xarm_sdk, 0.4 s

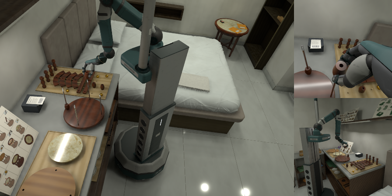R 318 350 1078, -14 45 -88, 96 29 0, 28, tips 15 24 124, 24 67 125, 6 68 125. Base. Camera -781 835 2048, 49 -51 -71, -63 -77 11
arm.set_servo_cartesian([318.4, 349.7, 1077.6, -179.9, -28.1, 107.0])
arm.set_gripper_position(251)
arm.move_thumb(15.4, 23.9, 124.3)
arm.move_index(23.8, 66.8, 125.2)
arm.move_middle(6.3, 67.9, 124.9)
base.move(0.0, 0.0, 0.0)

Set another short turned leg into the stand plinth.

arm.set_servo_cartesian([317.5, 350.3, 1070.1, -179.9, -28.1, 107.5])
arm.set_gripper_position(123)
arm.move_thumb(16.4, 35.7, 121.5)
arm.move_index(22.8, 60.2, 123.5)
arm.move_middle(6.2, 62.6, 123.2)
base.move(0.3, 0.0, 0.0)
